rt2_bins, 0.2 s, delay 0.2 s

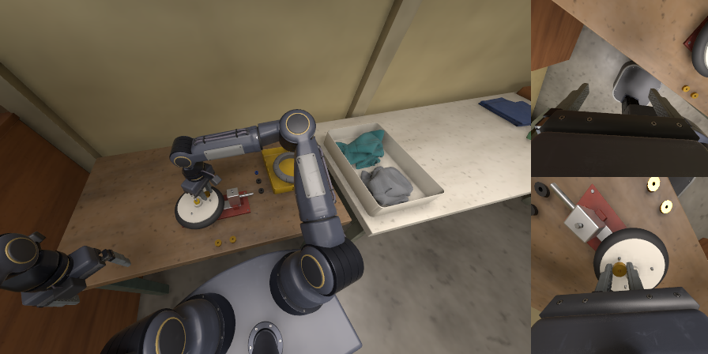R 447 47 930, 0 0 -100, -70 71 0, 25. L 252 338 991, 0 0 -100, 36 -93 0, 110. Base. Camera 40 -27 1509, 55 -23 -80, -38 -92 0

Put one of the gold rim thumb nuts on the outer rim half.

0 128 128 119 129 128 130 255 128 128 128 128 128 128 0 128 128 128
